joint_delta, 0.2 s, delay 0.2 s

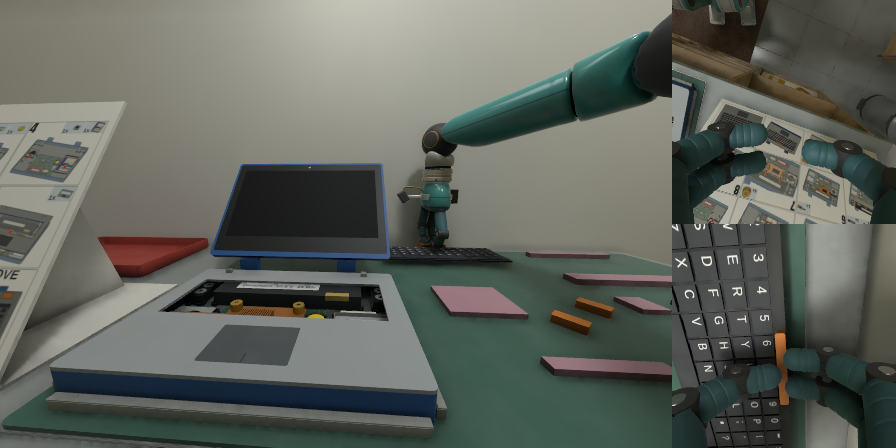R joints 102 67 -83 65 99 -80 39, 618 -367 20, 0 -1 -100, 95 -32 0, 1, tips 0 -11 129, 12 8 131, -12 8 130. L joints 108 104 -52 119 118 -107 -42, 370 342 250, 0 1 -100, 1 100 1, 24, tips 0 22 129, 12 -20 131, -12 -20 130. Torso joints 402. Base. Camera 188 -24 166, 95 -25 -18, -25 -97 0

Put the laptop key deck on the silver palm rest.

R514433505449487485486499t500514491i500487493m500488493 L500500500500500500500499t500501500i500500500m500500500 B501499469
